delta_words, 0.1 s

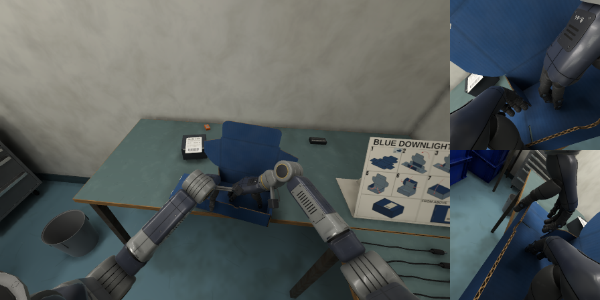R 80 630 411, -1 100 3, -96 -2 29, 96, tips 14 -10 123, 21 104 125, 3 110 125, -12 105 122, -28 103 103. L -39 597 414, 0 100 0, -12 0 -99, 76, tips 12 4 125, 21 -84 126, 4 -89 125, -12 -87 121, -27 -88 109. Base. Camera 645, 0 66 75, 100 0 0

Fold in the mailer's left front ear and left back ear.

R right 1 down 12 near 4 tipnear 2 ccw 1 tipright 2 close 10t502504501i500501500m504490502r500500500l501501500 L right 18 down 1 away 3 tipaway 0 close 13t503497501i500498500m500501500r500502500l500501500 B500500500
